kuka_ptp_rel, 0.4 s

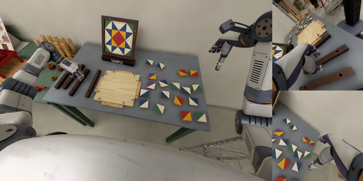R joints 47 28 -12 114 33 -115 23, 557 -261 1104, 0 0 -100, 100 0 0, 96, tips 15 -12 123, 21 106 124, 4 106 125, -13 107 122, -28 104 102. L joints 45 52 -33 45 93 -99 -112, 508 503 853, 0 0 -100, 8 100 0, 37, tips 15 -21 124, 23 -74 125, 6 -73 125, -10 -41 66, -21 -39 60. Torso joints 728. Base. Head 11 57. Camera 120 13 1426, 53 10 -84, 19 -98 0

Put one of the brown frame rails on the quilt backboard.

R: PTP_REL {A1 0.01, A2 -0.01, A3 -0.03, A4 -0.19, A5 -0.02, A6 0.12, A7 -0.07}
L: PTP_REL {A1 -0.01, A2 -0.71, A3 -0.21, A4 -1.23, A5 -0.43, A6 0.50, A7 -0.86}
L: GRIP(37.7)
